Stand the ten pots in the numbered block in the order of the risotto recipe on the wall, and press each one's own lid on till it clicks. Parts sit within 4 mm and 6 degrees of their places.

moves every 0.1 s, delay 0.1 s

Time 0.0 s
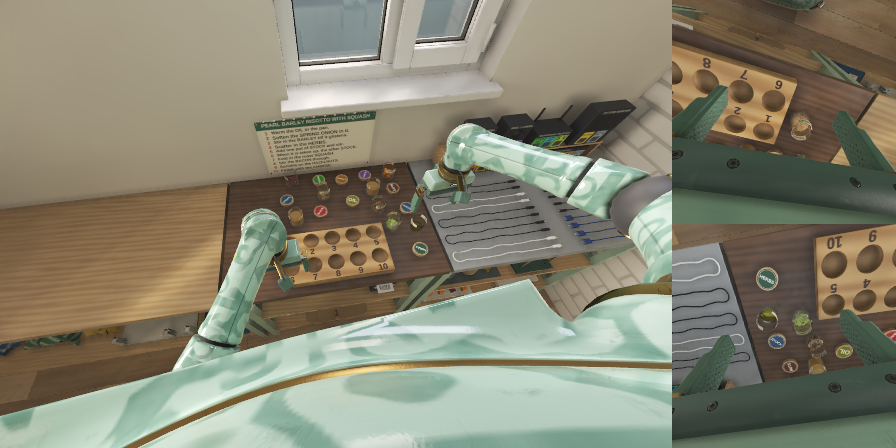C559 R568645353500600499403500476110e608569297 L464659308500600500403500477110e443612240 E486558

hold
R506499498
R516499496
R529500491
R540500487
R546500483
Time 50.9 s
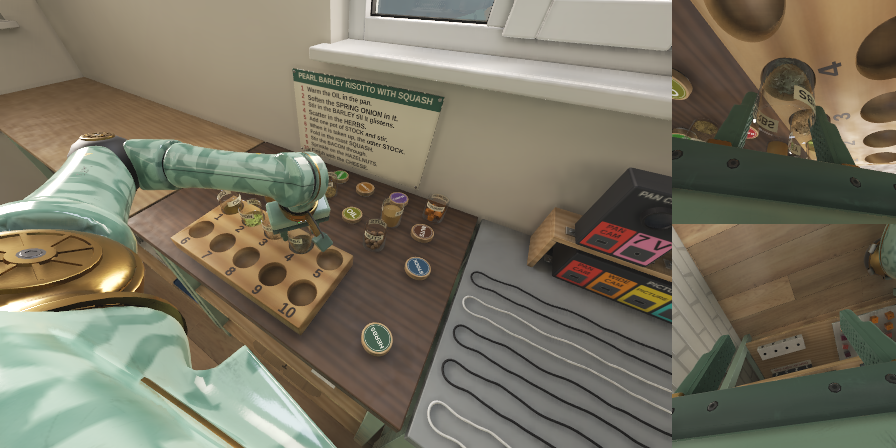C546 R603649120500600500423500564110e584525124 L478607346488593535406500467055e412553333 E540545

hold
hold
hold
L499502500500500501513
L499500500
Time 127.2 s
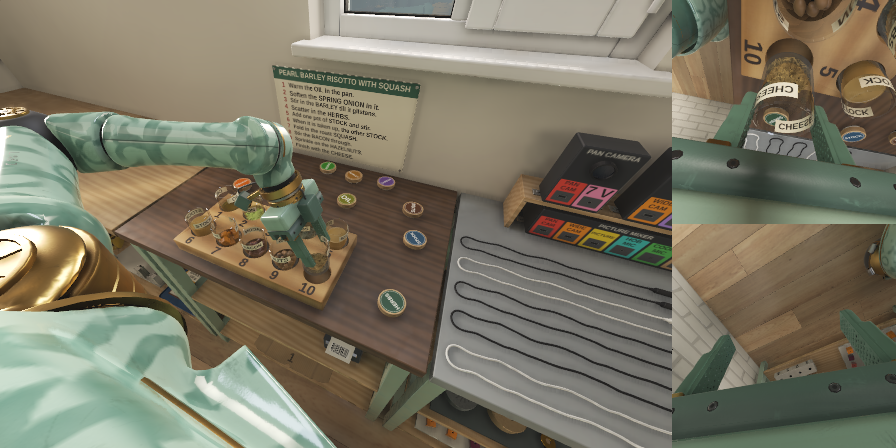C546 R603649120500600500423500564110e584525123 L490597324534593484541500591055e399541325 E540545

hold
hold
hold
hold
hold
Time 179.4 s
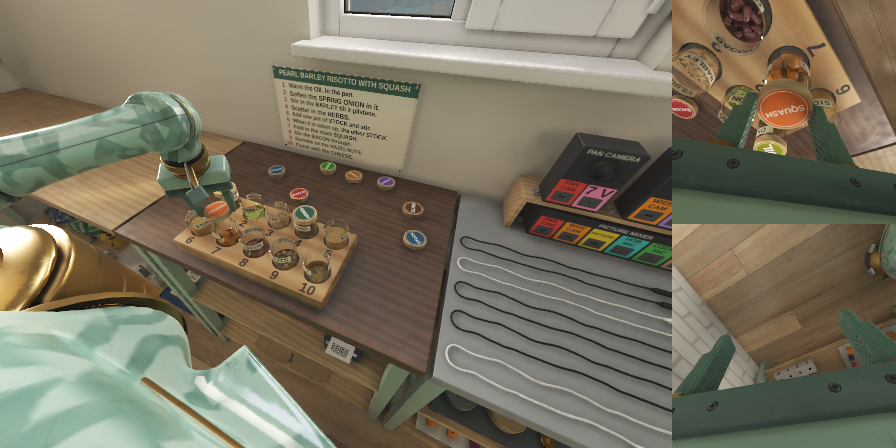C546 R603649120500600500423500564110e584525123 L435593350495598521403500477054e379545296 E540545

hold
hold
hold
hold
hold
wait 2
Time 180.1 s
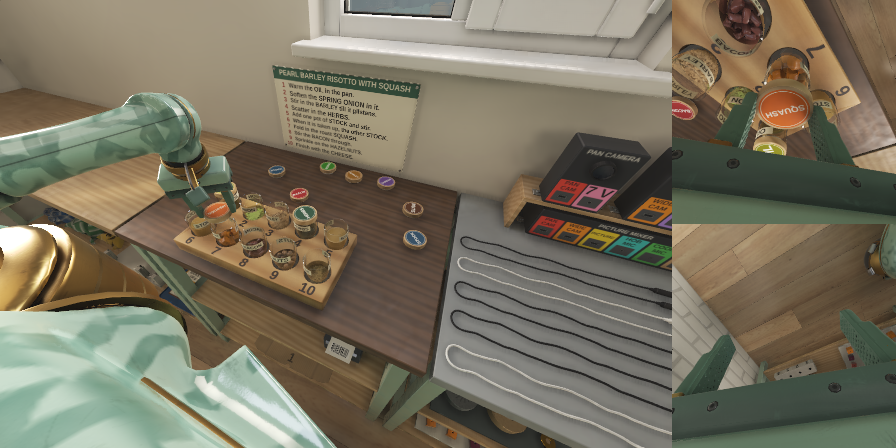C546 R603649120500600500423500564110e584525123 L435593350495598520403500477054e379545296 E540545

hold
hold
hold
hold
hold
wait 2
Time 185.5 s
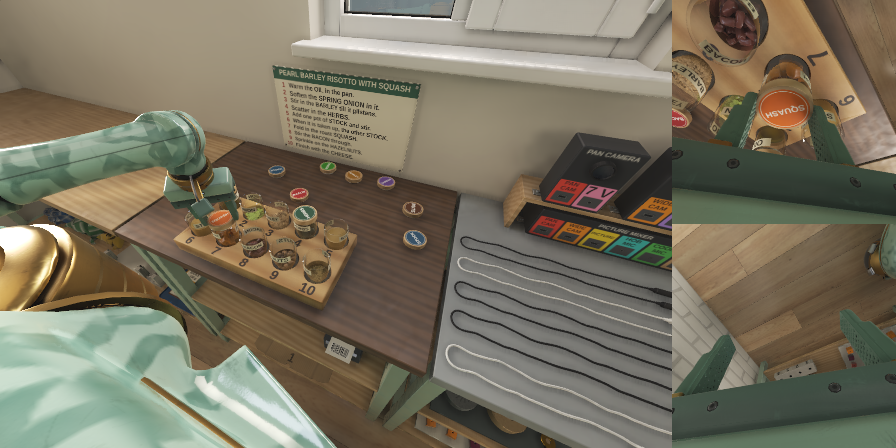C546 R603649120500600500423500564110e584525123 L434599350496598520403501477054e379546296 E540545

L500507500
L499508501
L499510501e501505501
L499510501
hold
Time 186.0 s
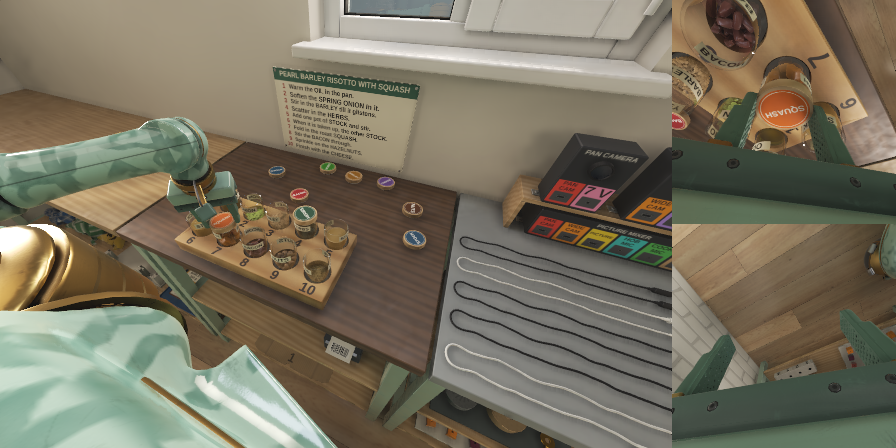C546 R603650120500600500423500564110e584525124 L434602351495598521403500477054e379547297 E540545

L499504500
L500499500
L500495500
L500491500
hold
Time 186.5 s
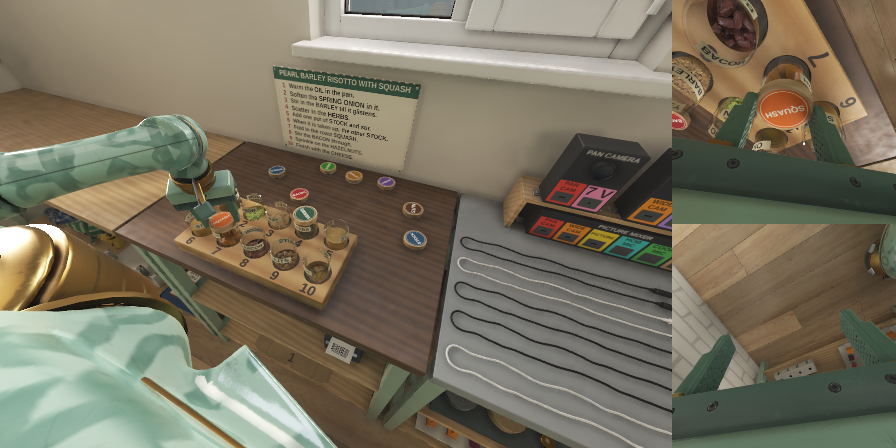C546 R603650120500600500423500564110e585525123 L435601350496598520403501477054e379547296 E540545

hold
L500499500
hold
hold
hold
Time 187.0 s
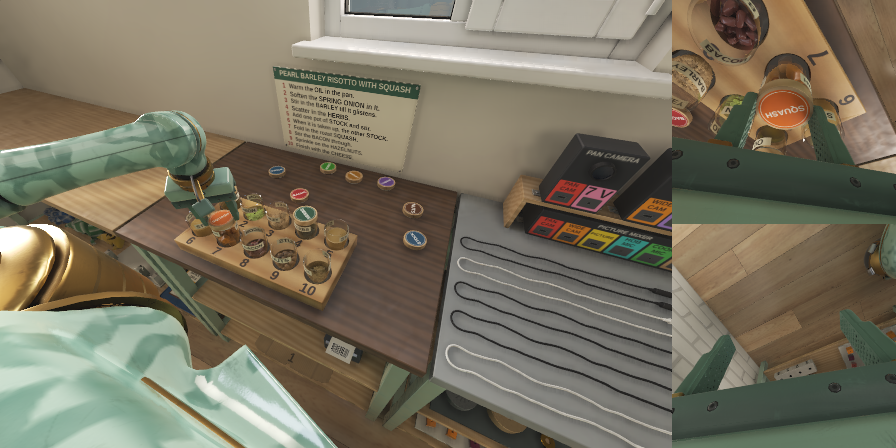C546 R603650120500600500423500564110e585525123 L435599350496598520403501477054e379546296 E540545

hold
hold
hold
hold
hold
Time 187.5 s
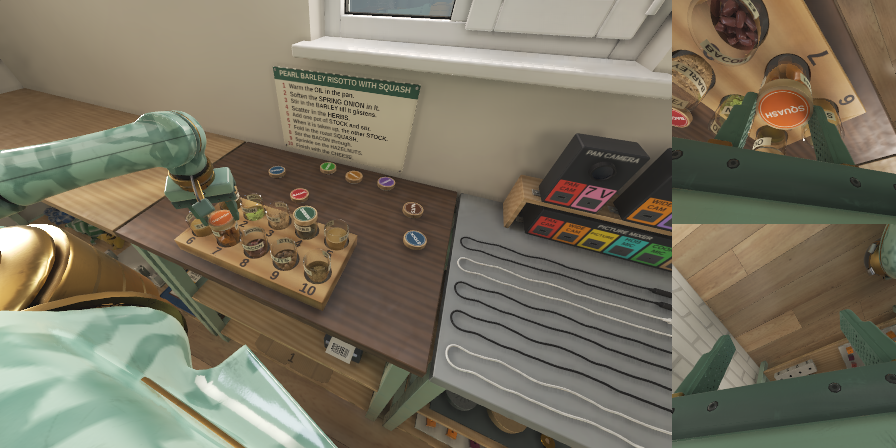C546 R603650120500600500423500564110e585525123 L435599350496598520403501477054e379546296 E540545

hold
hold
hold
hold
hold
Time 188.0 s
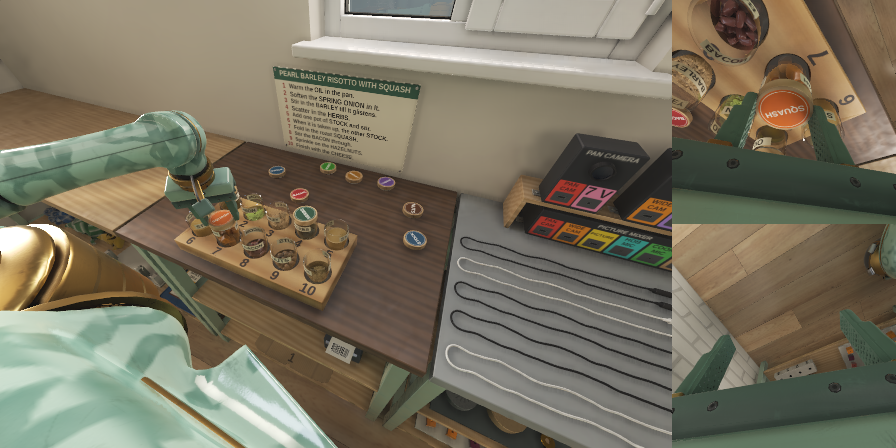C546 R603650120500600500423500564110e585525123 L435599350496598520403501477054e379546296 E540545

hold
hold
hold
hold
L499503500500500501500
L499507500
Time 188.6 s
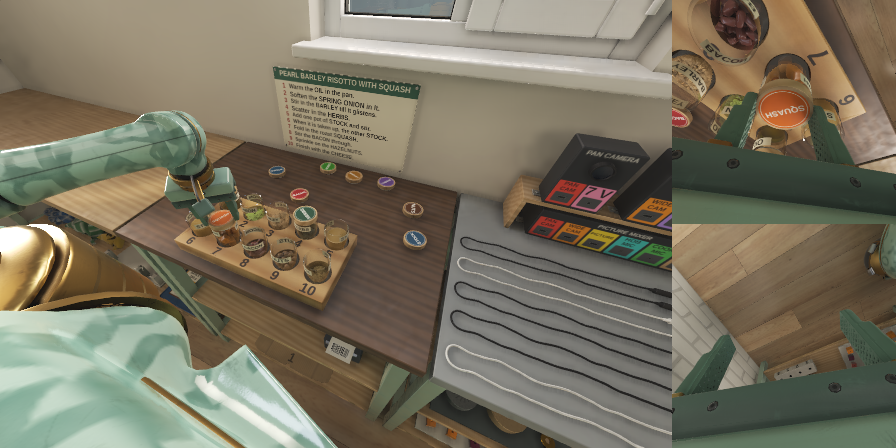C546 R603650120500600500423500564110e585525123 L435599350496598520403501477054e379546296 E540545

L500506500
L500502500500500500514
L500500500
hold
hold
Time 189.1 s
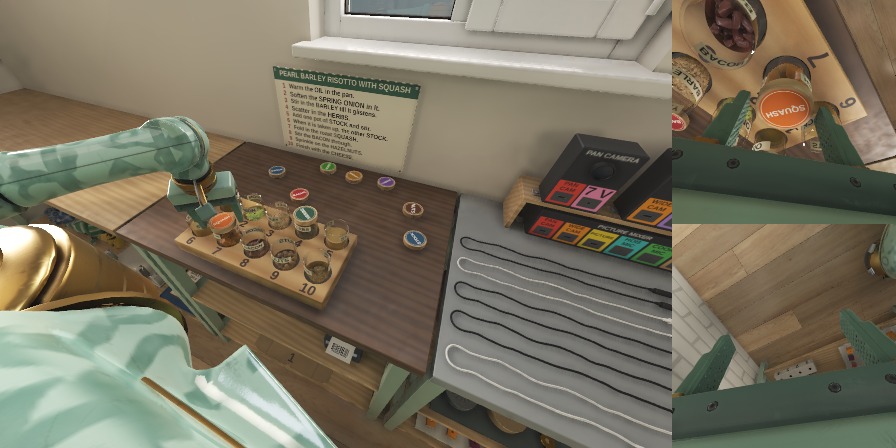C546 R603650120500600500423500564110e585525123 L435601351495598520403500477068e379546296 E540545

L500498500
L501491500500501500500
L503482503499503500500e502501504
L508477510498509499500
L514478518497514499500
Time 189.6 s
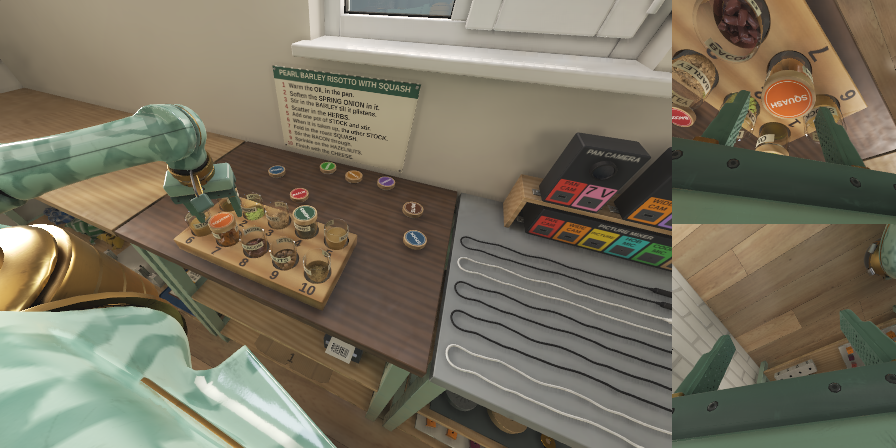C546 R603649120500600500423500564110e584524123 L435595351496598519402500480068e379545297 E540545

L519485524497517500500
L521495527497517500504
L521501529497517500500
L521506529497517501500
L521509528498517501500
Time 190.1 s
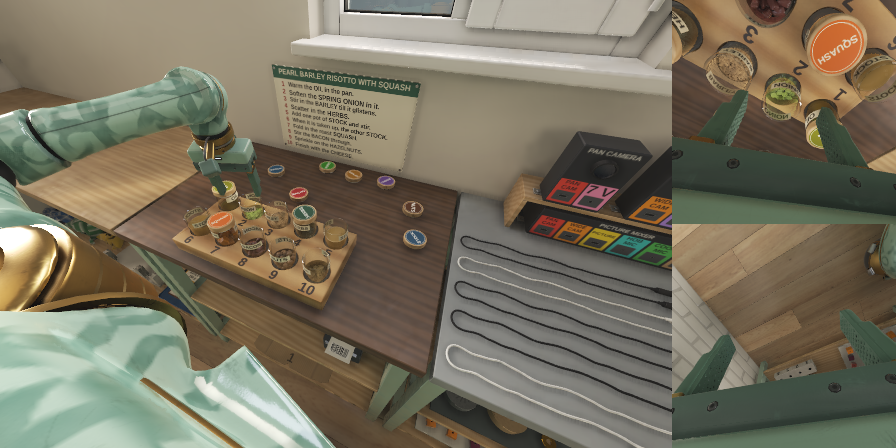C546 R603649120500600500423500564110e583524123 L444591363501599514400500508072e387542311 E540545

L521510528498517500500
L520511528497516501500
L519512528497517501500e526494525
L519513528498517501500e528492524
L519513527499517502500
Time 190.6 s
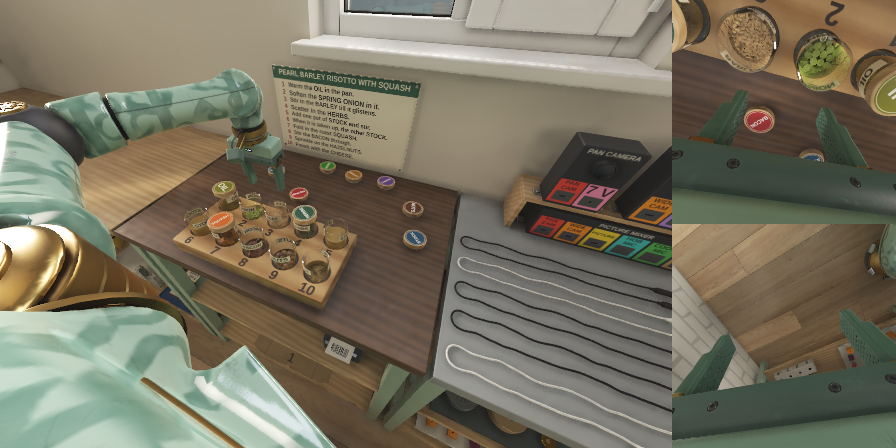C546 R603649120500600500423500564110e584524123 L456597378503600506408500539072e400540326 E540545

L519513527499517502500
L519514527498517502500
L518515527498516502500
L517515526499515502500
L514514521500511501500
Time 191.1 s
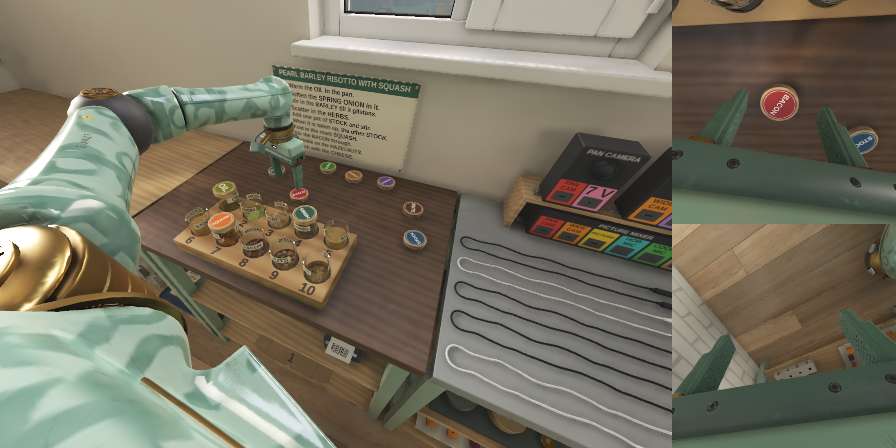C546 R603649120500600500423500564110e584525123 L467606394501600500426500568072e419539338 E540545

L509512515
L504506508501501500500
hold
hold
L499500500
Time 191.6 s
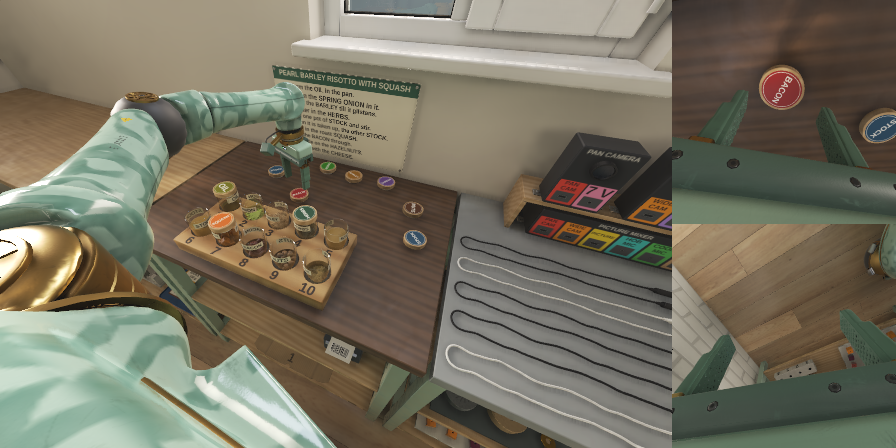C546 R603649120500600500423500564110e584525123 L471610400500600500432500573072e429542342 E540545

hold
hold
hold
hold
hold
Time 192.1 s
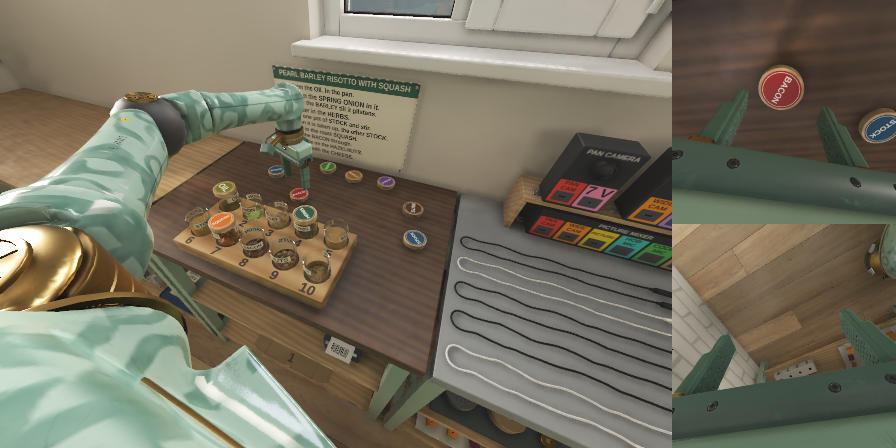C546 R603649120500600500423500564110e584525123 L471610400500600500431500573072e429542341 E540545

hold
hold
hold
hold
hold
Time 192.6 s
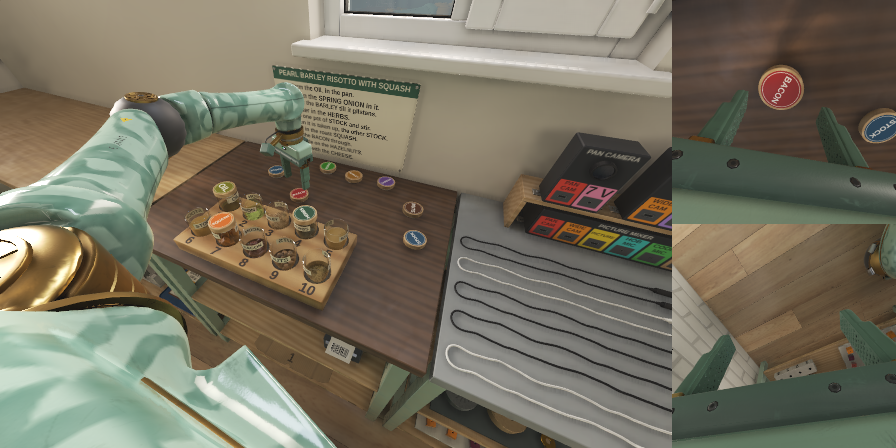C546 R603649120500600500423500564110e584525123 L471610400500600500431500573072e429542341 E540545

hold
hold
hold
hold
hold
hold
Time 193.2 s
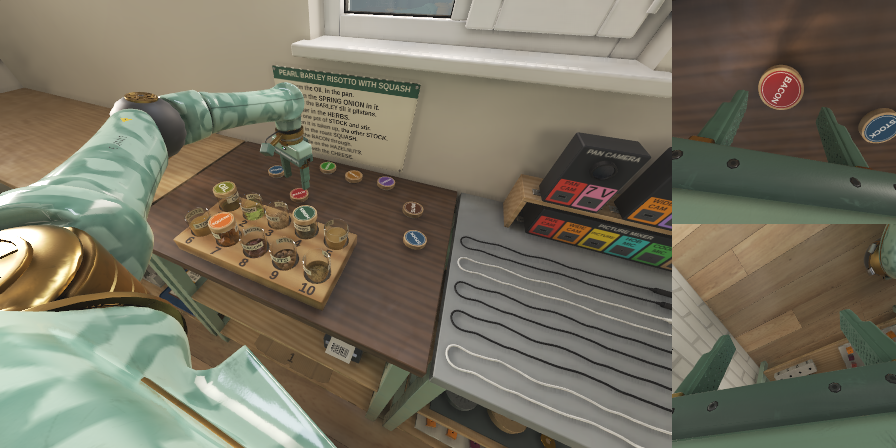C546 R603649120500600500423500564110e584525123 L471610400500600500431500573072e429542341 E540545

hold
hold
hold
hold
hold
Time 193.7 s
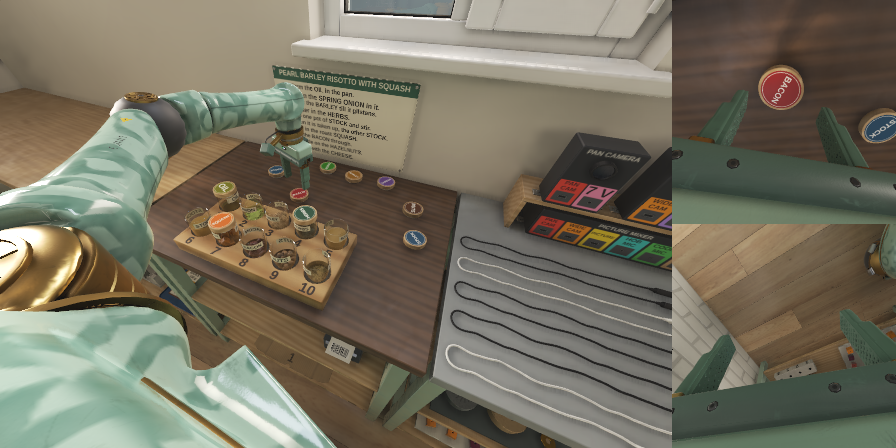C546 R603649120500600500423500564110e584525123 L471610400500600500431500573072e429542341 E540545

hold
hold
hold
hold
L501506499
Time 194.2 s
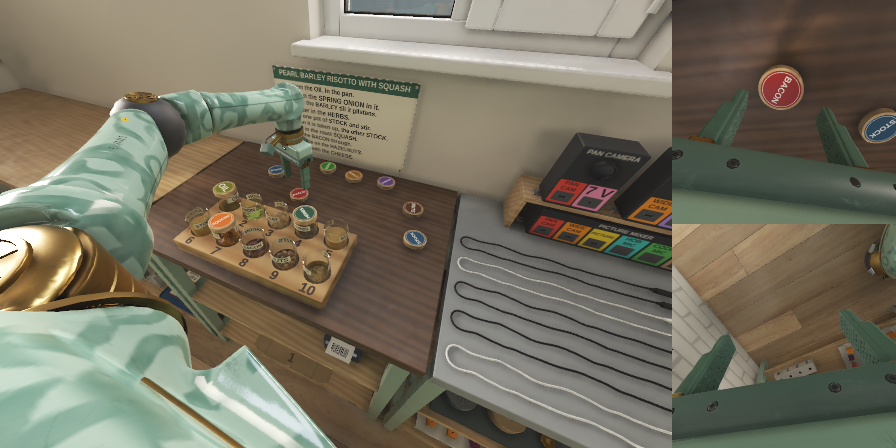C546 R603649120500600500423500564110e584525123 L471610400500600500431500573072e429542341 E540545

L502512498500500501500
L502518499
L501521499
L500520500
L500515500
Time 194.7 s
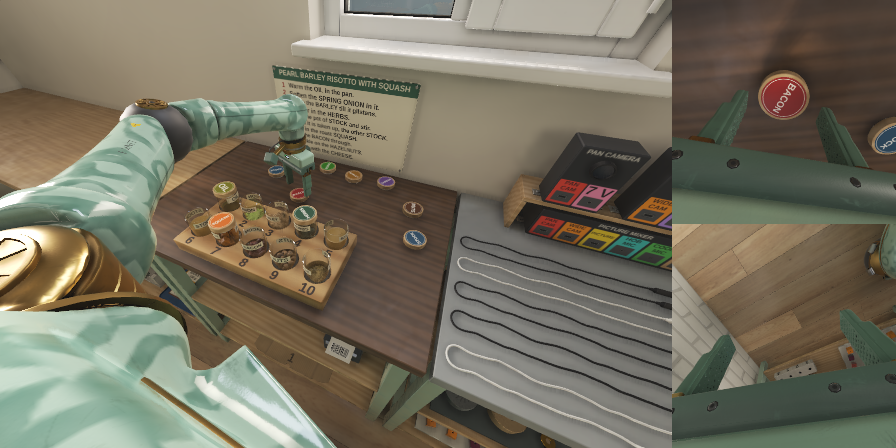C546 R603649120500600500423500564110e584525123 L471617399499600500431499573072e431545342 E540545

L500509500
L500504500
hold
L500500499
L500500499500500500468
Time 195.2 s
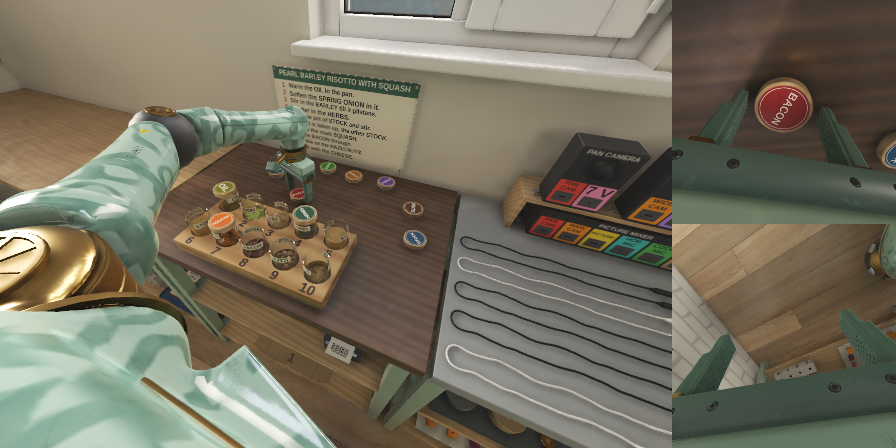C546 R603649120500600500423500564110e584525123 L471622399499600500431499573072e432547342 E540545

hold
hold
hold
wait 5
L499489499
L499478496499500499500
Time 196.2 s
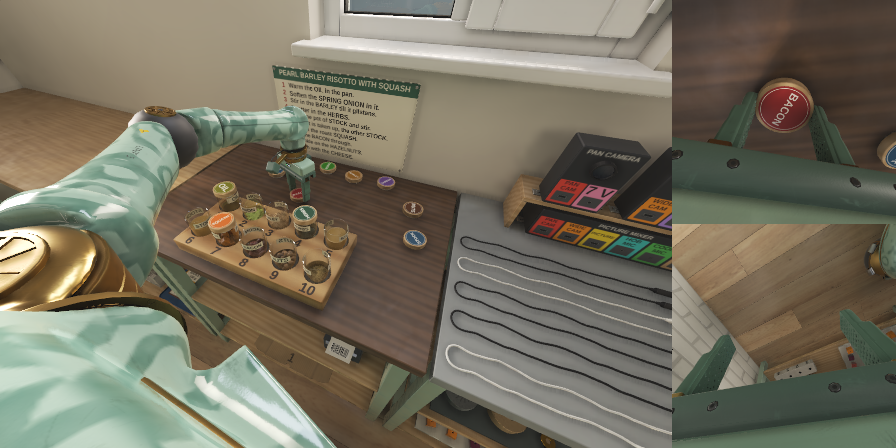C546 R603649120500600500423500564110e584525123 L472622399499600500431499573055e432547342 E540545

L497466489
L493459481
L490459472
L488465464
L486473457
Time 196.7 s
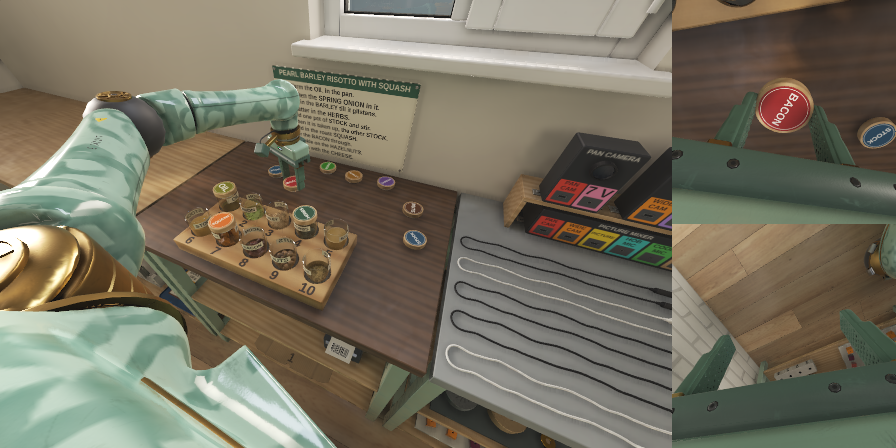C546 R603649120500600500423500564110e584525123 L470607393500600500431500573055e420540338 E540545

L484479454
L484483452
L484486451498500500500
L483490450
L483492450
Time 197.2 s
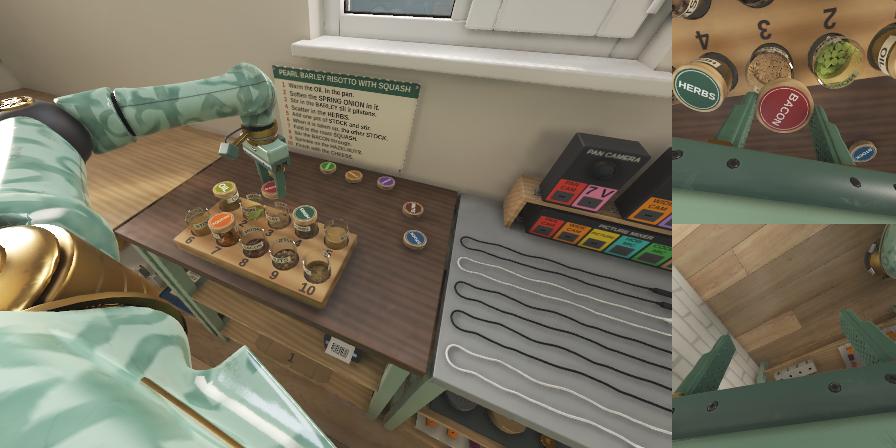C546 R603649120500600500423500564110e584525123 L461593368500600501431499573055e401539326 E540545

L484494451
Re500500500 L485497455e477510473
L489504466
L494508479
L497506490
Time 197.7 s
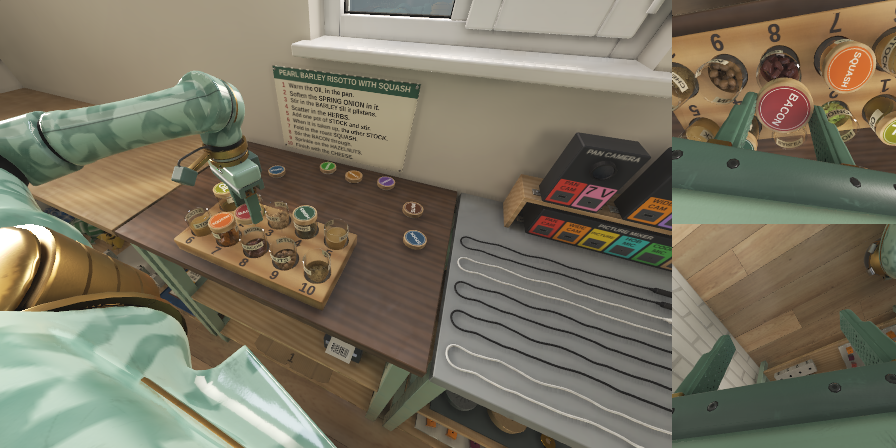C546 R603649120500600500423500564110e584525123 L453591345500600501431500573055e388543313 E540545

hold
hold
L500500500
hold
hold
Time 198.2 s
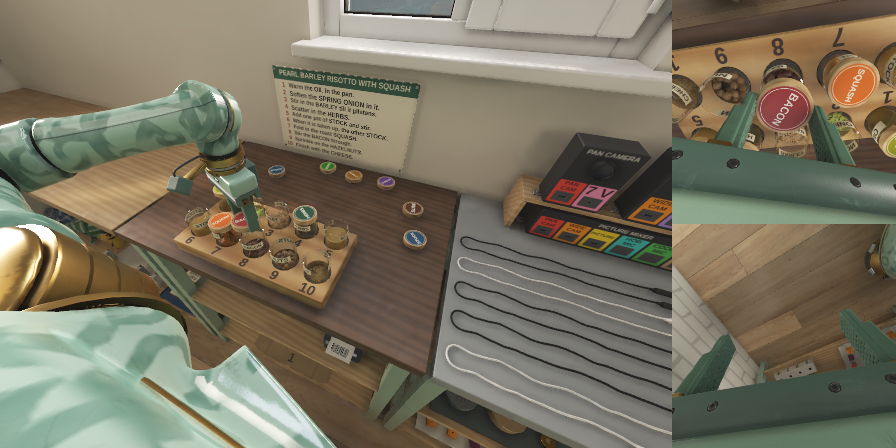C546 R603649120500600500423500564110e584525123 L452593342500600500431500573055e387544311 E540545

hold
hold
hold
hold
hold
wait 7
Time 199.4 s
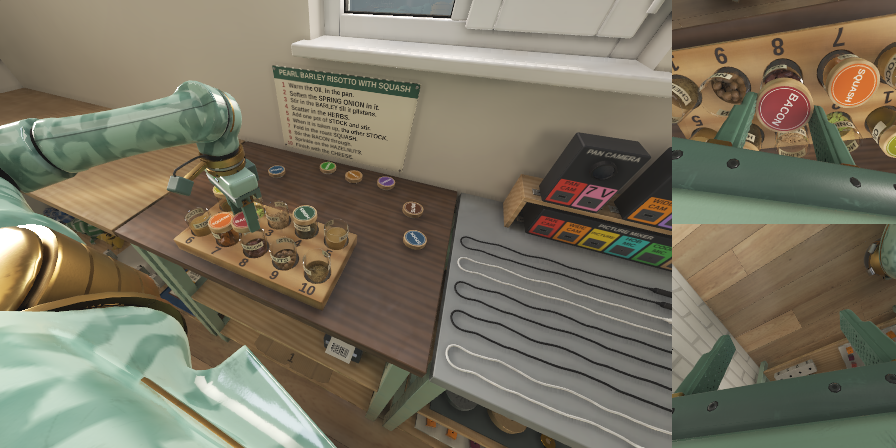C546 R603649120500600500423500564110e584525123 L452593342500600500431500573055e387544311 E540545

hold
hold
hold
hold
hold
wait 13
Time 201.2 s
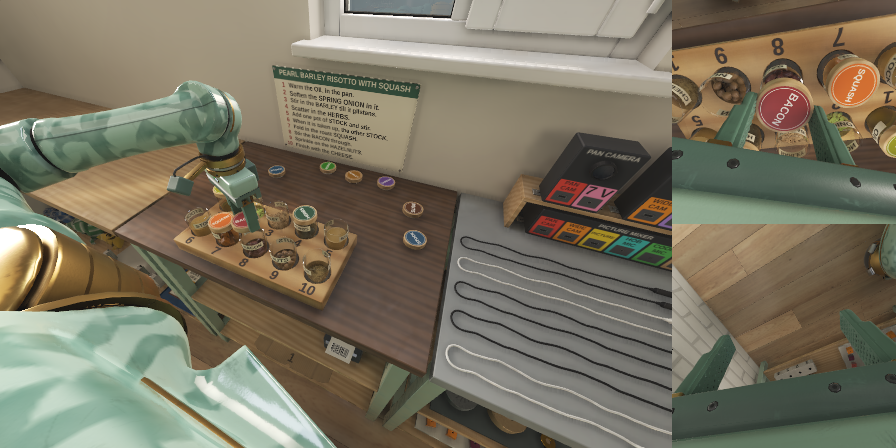C546 R603649120500600500423500564110e584525123 L452593342500600500431500573055e387544311 E540545

L501506499
L501513499
L501515500
L501513500501501499500
L500510500
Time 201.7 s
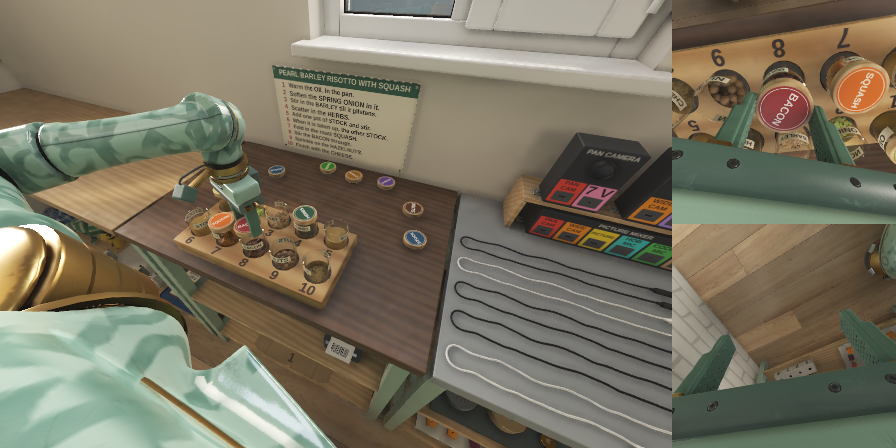C546 R603649120500600500423500564110e584525123 L453597342500600500431500573055e387544311 E540545

L500507500
L500506500
L500507500
L499507500
L499510500
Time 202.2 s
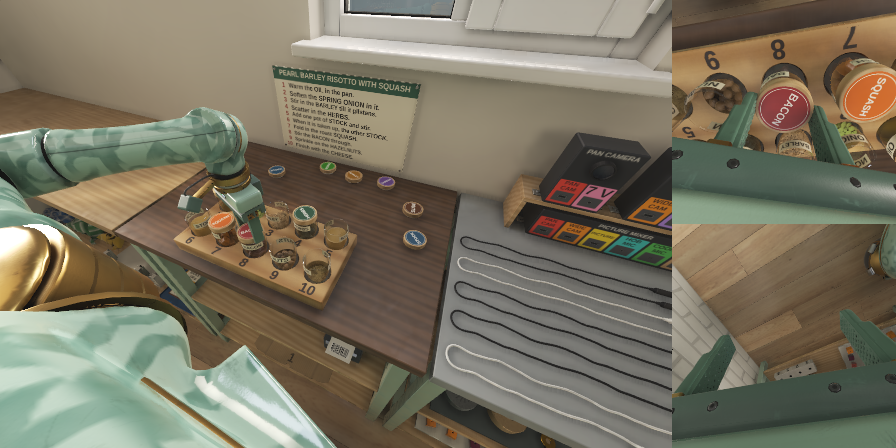C546 R603649120500600500423500564110e584525123 L453601342501600501432500573055e387544311 E540545

L499510500
hold
L499504499
L499499499
L499495499
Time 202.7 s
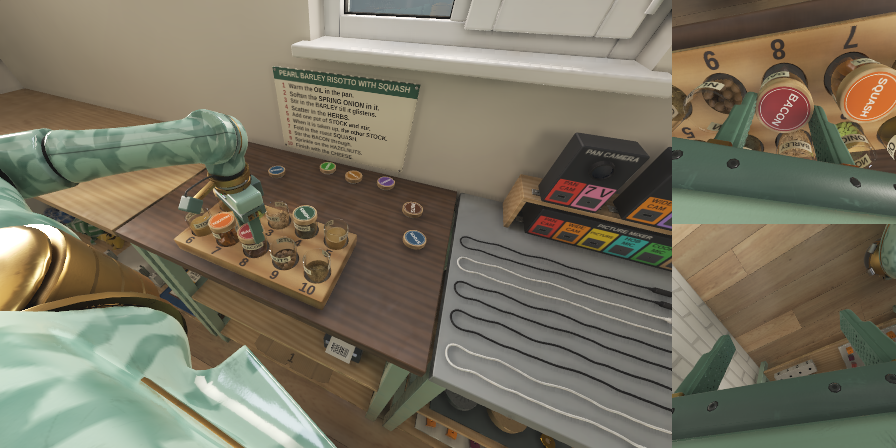C546 R603650120500600500423500564110e584525124 L453602342501600501432500573055e387544311 E540545

L499491499
L500493500
hold
hold
hold
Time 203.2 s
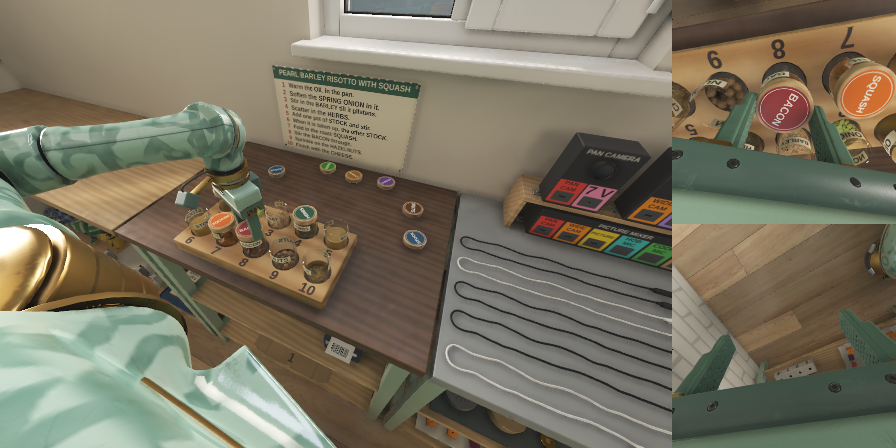C546 R603649120500600500423500564110e584525123 L453599342501600500432500573055e387544311 E540545

L500502499
L500505500
L500505500
L500502500500500500513
hold
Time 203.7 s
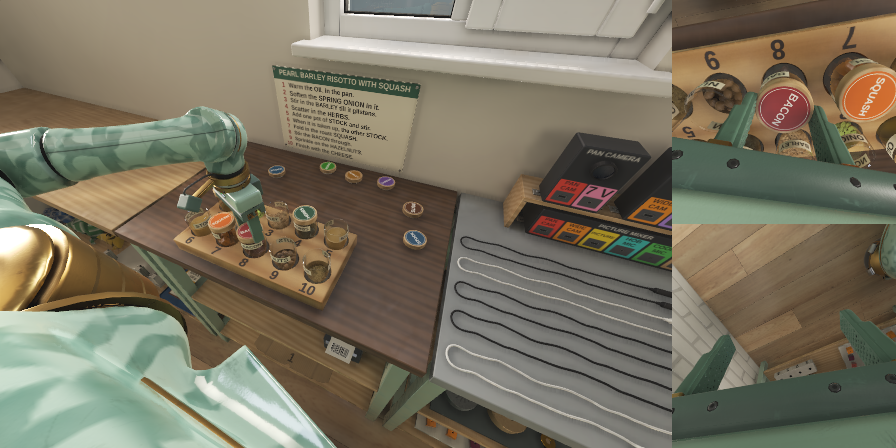C546 R603649120500600500423500564110e584525123 L453601342501600500432500573055e387544311 E540545

hold
hold
L500499500
L503491500
L510481501
L525478503
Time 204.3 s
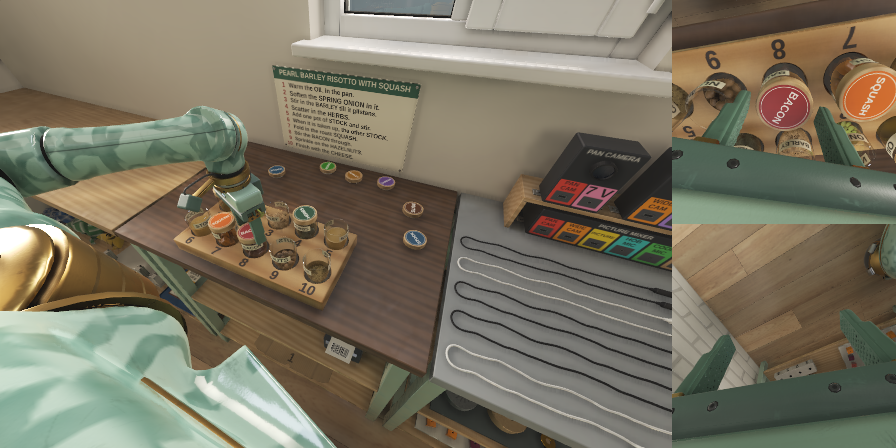C546 R603649120500600500423500564110e584525123 L453600342501600500432500573068e387543311 E540545

L540482505
L550490507
L554496508500499500505
L555501507e549486536
L555505507500500500500
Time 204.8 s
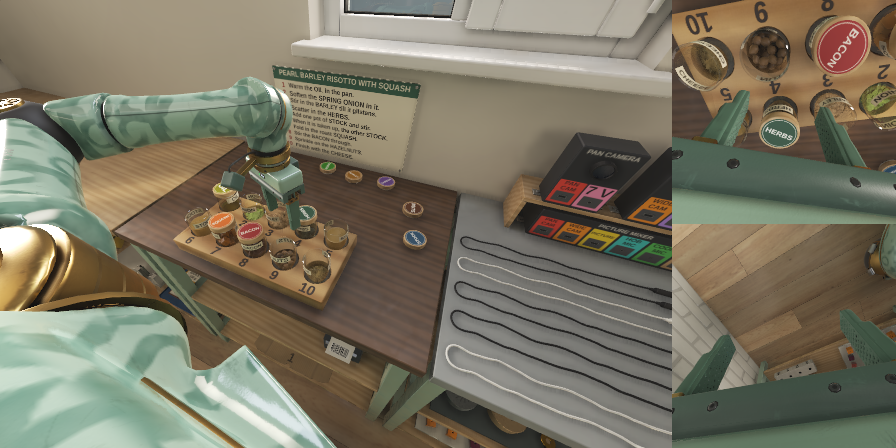C546 R603649120500600500423500564110e584525123 L474592345500600500432500573073e403538328 E540545

L554507508
L554509507
L554510507
L554509508
L554509508
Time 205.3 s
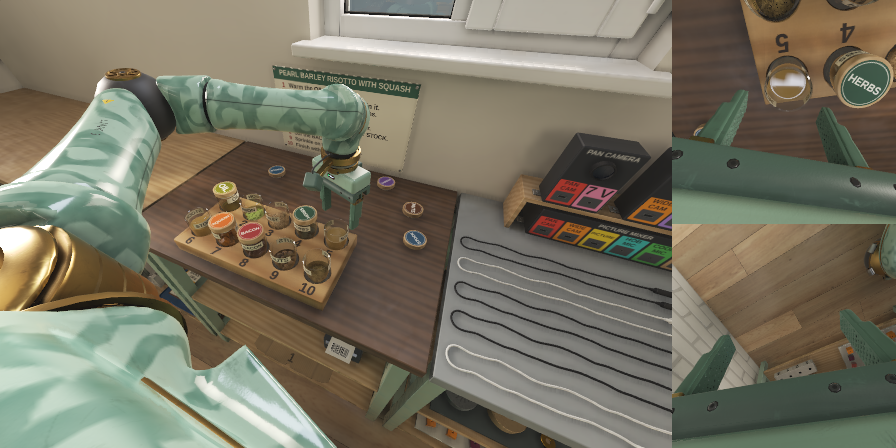C546 R603649120500600500423500564110e584525123 L501596348499600500432500573073e432534342 E540545

L554510507
L554512508
L554513508
L551514508
L547516507
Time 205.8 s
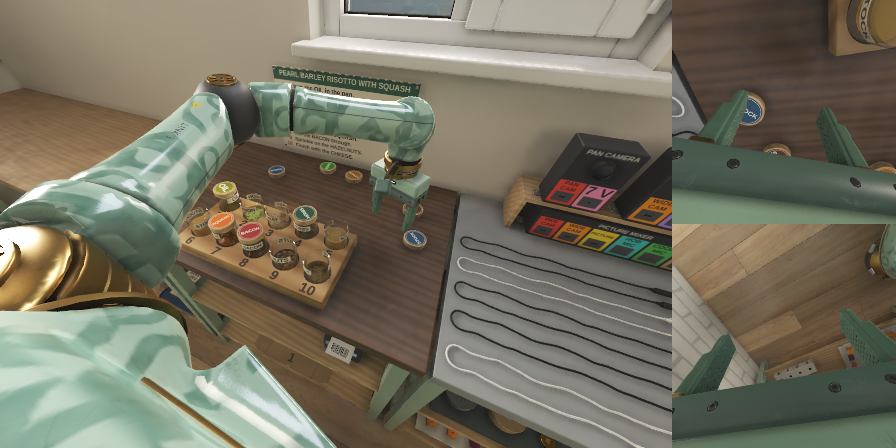C546 R603649120500600500423500564110e584525123 L533603352499600499432500573073e462537344 E540545

L535517505
L520515504
L508508503
L502503502
L499500502501499500500
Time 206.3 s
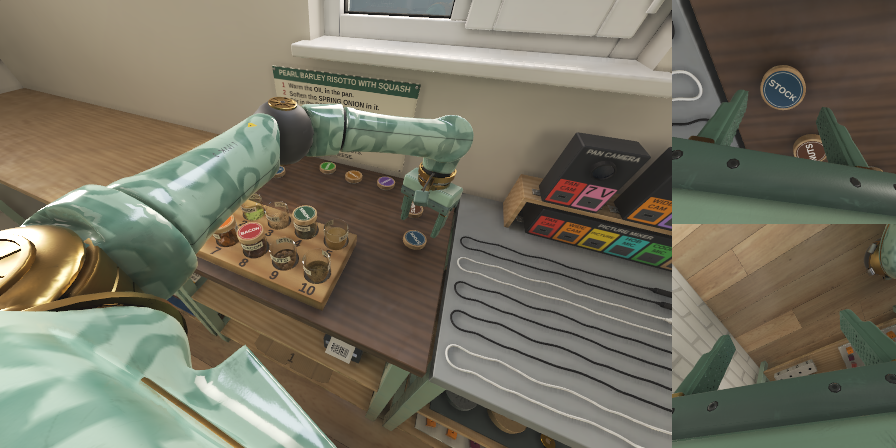C546 R603649120500600500423500564110e584525123 L549610354500600499432501573073e479543339 E540545

L499500501
hold
L499501500
L500506499500501500500
L500512499
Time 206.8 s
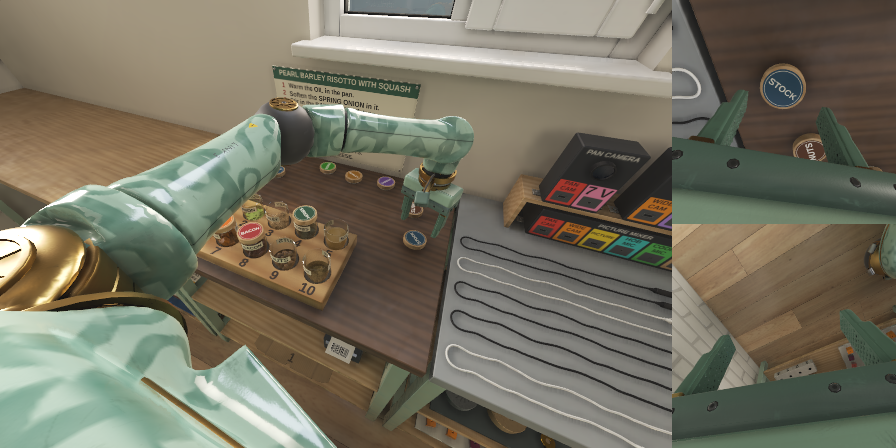C546 R603649120500600500423500564110e584525123 L549610354500600500431500572073e479543339 E540545

L500518499500501499500
L500521499
L500519500
L500515500
L500509500
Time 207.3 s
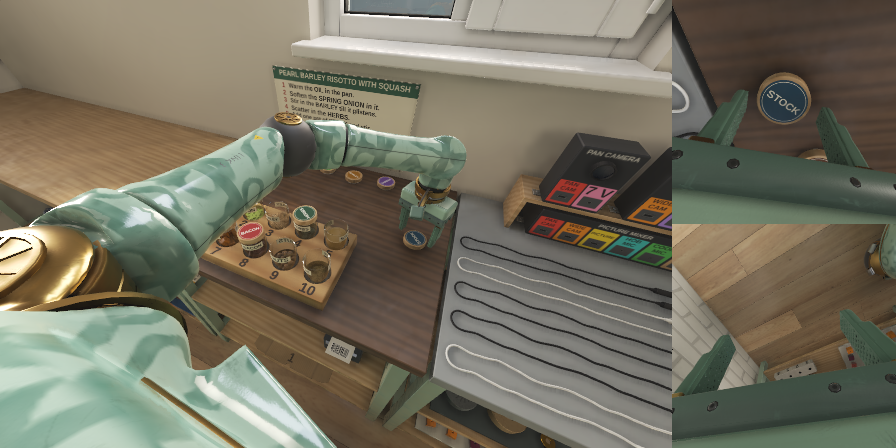C546 R603649120500600500423500564110e584525123 L549619354500600500432501573073e480548339 E540545

L500504499
hold
hold
L499500500501500500467
hold
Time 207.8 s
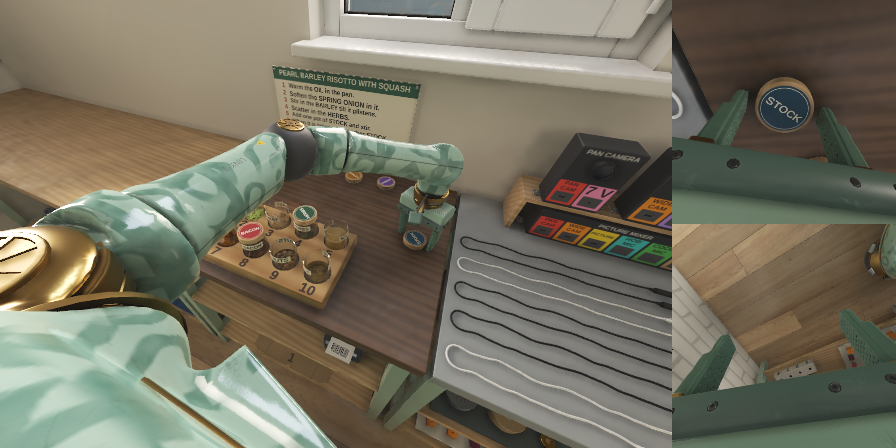C546 R603649120500600500423500564110e584525123 L549622354501600500432501573073e480550338 E540545

hold
L500499500
hold
hold
hold
L498489500499500500500e499490502
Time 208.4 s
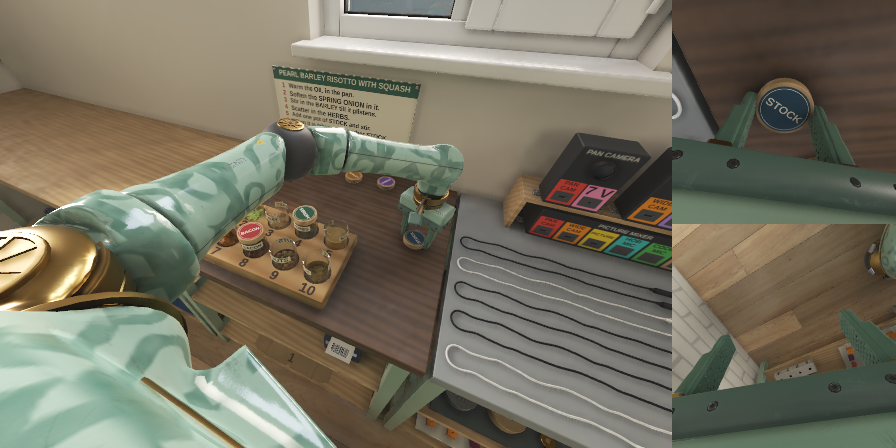C546 R603649120500600500423500564110e584525123 L549622354501600501432500573055e480550339 E540545

L496476500499500501500
L488464500
L479459500
L468460501
L459466501
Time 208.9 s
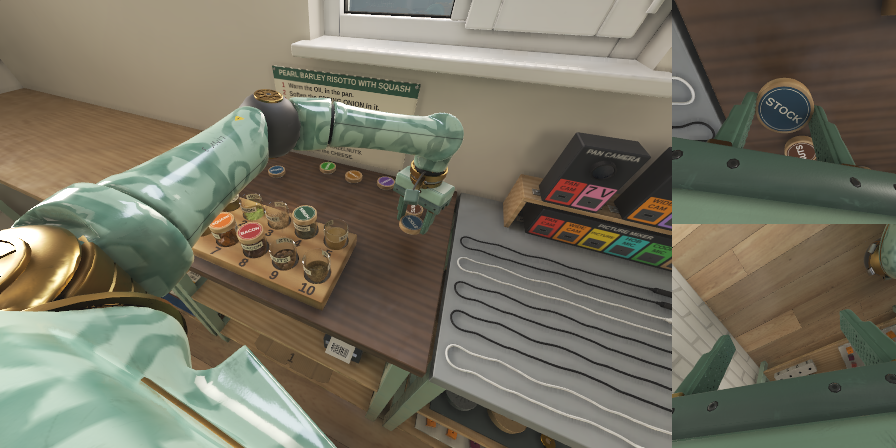C546 R603649120500600500423500564110e584525123 L543606354500600500432500573055e474541341 E540545

L452474501
L449481501
L447487501
L445491501
L445494501
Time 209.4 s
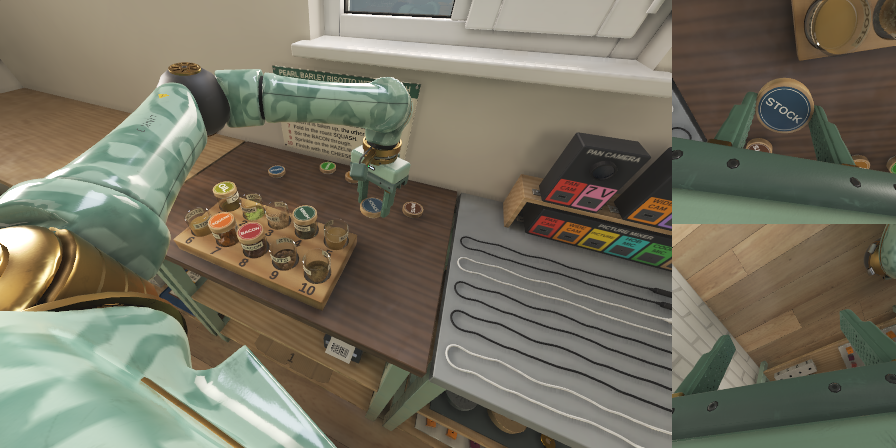C546 R603649120500600500423500564110e584525123 L517595355500600501432500573055e448533344 E540545

L445495502
L445496502
L444497501
L444497501499499500500
L445496502
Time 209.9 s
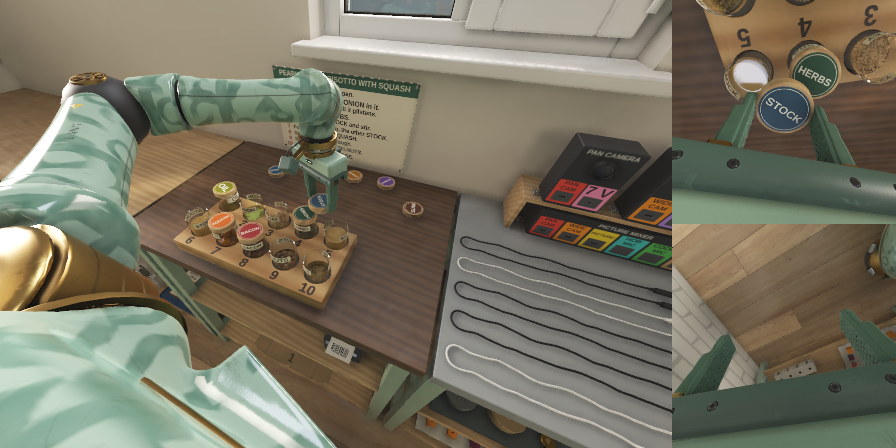C546 R603649120500600500423500564110e584525123 L488593356500600500432500573055e420535338 E540545

L444496502
L444497501
L445497501
L445496502
L444497502
